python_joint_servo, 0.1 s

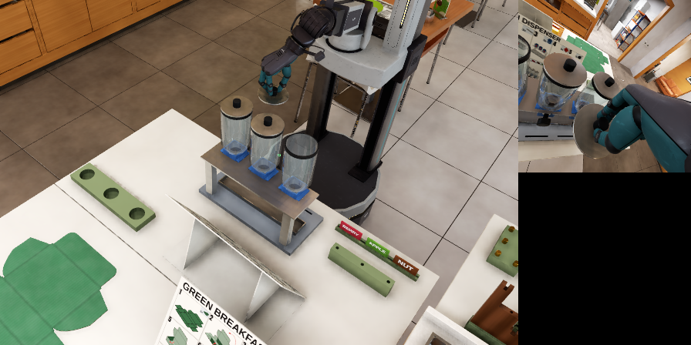R joints -15 112 86 -26 -84 40, 662 97 1171, 1 -2 -100, 88 -48 2, 16, tips 15 29 122, 23 60 122, 6 61 122, -8 28 64, -17 32 57. Torso joints 654. Base. Camera 1637 780 2067, -55 -40 -73, -64 77 6
arm.servo_j([-0.268, 1.959, 0.086, -0.449, -1.461, 0.699])
arm.gripper.move(0.016)
arm.move_thumb(0.015, 0.029, 0.122)
arm.move_index(0.023, 0.060, 0.122)
arm.move_middle(0.006, 0.061, 0.122)
arm.move_ring(-0.008, 0.028, 0.064)
arm.move_little(-0.017, 0.032, 0.057)
torso.move(0.654)
base.move(0.000, 0.000, 0.000)

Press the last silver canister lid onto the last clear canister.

arm.servo_j([-0.337, 1.989, 0.120, -0.465, -1.502, 0.714])
arm.gripper.move(0.002)
arm.move_thumb(0.015, 0.043, 0.117)
arm.move_index(0.022, 0.055, 0.121)
arm.move_middle(0.006, 0.053, 0.119)
arm.move_ring(-0.008, 0.028, 0.063)
arm.move_little(-0.016, 0.031, 0.058)
